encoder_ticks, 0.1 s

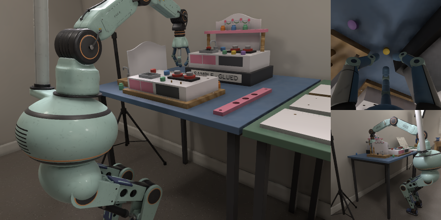R joints -11 44 58 -3 67 98, 613 122 833, 0 0 -100, 6 -100 0, 35, tips 0 -25 147, 22 13 147, -21 13 147. Torso joints 156. Base. Camera -453 -860 1060, 65 69 -32, 71 -70 -7
1921,2549,2706,2019,2812,3168,35,0,-25,147,22,13,147,-21,13,147,156,0,0,2048

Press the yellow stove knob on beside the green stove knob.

1921,2558,2737,2017,2767,3190,34,0,-25,147,22,13,147,-21,13,147,156,0,0,2048
